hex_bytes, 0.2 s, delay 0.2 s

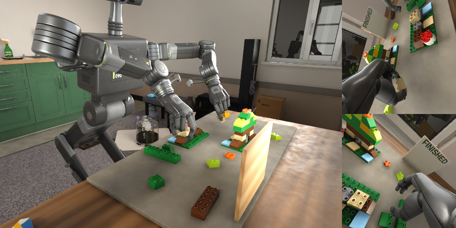R 37 296 691, 0 100 -1, 78 0 -62, 41, tips 15 19 124, 24 75 125, 6 75 125, -10 40 66, -21 39 59. L 221 316 935, 32 95 0, 1 0 100, 16, tips 15 -25 124, 15 -66 125, 7 -45 63, -10 -42 56, -22 -42 51. Base. Camera 1117, 0 31 95, 100 -1 0

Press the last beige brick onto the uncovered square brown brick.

80080080080080080093A80080080080080080080080080080080080080080080082B7FE84380D642803FF5800800800800800800800800800800800800800800800800800800
